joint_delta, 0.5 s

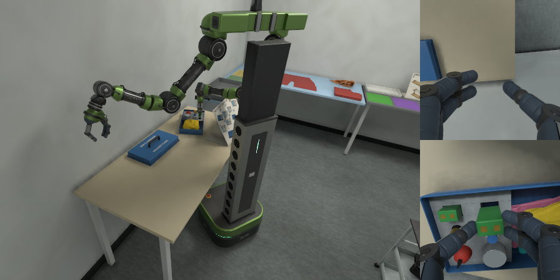R joints -39 17 72 -38 -76 -105, 520 51 112, 0 0 -100, -86 51 0, 30, tips 0 -23 145, 12 23 146, -12 24 146. L joints 93 39 79 -14 -81 -160, 24 871 364, 0 0 -100, -42 91 0, 33, tips 0 25 146, 12 -24 146, -12 -25 147. Torso joints 786. Base. Camera -1053 897 1014, 71 -43 -56, -49 -87 6

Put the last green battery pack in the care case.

R499504483496504518486t500508498i500494498m500493498 L500500500500500500499t500500500i500500500m500500500 B500500500
